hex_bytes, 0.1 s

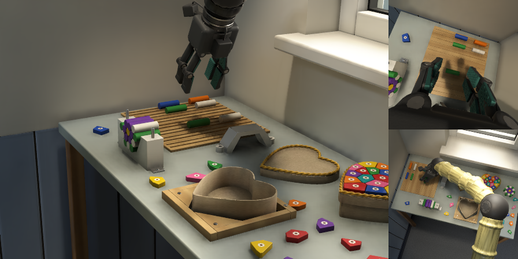R 15 375 1298, -22 89 39, 88 0 48, 58. Camera 1295, 1 35 94, 100 -1 0

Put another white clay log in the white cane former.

82390988A8107BE7F47C8
